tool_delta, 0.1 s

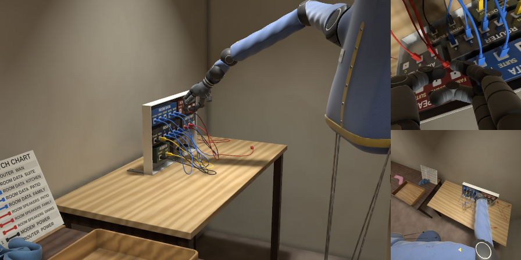R -50 477 2451, -60 76 27, -69 -31 -65, 0, tips 0 -30 165, 15 -3 169, -15 -25 119. Base. Camera 1573, 0 23 97, 100 0 0

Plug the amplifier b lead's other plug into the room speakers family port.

R496502505502499502500t500512496i500479484m500500500 B500500500
